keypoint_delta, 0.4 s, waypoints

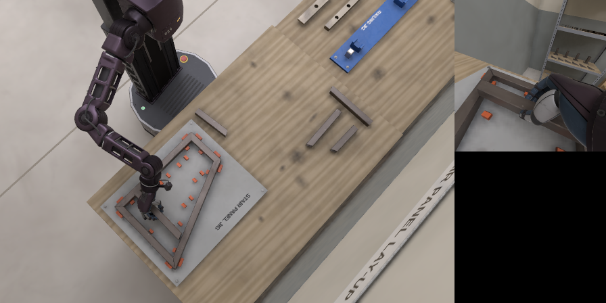R -247 1430 132, 35 86 -36, -68 -3 -74, 20, tips 12 22 105, 17 54 105, 3 55 105, -10 54 102, -23 54 92. Base. Camera 2347, 0 97 25, 100 0 0

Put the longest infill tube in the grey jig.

R498502501491500488512500510t501522493i500488496m500496499r500497499l501499500 B500500500
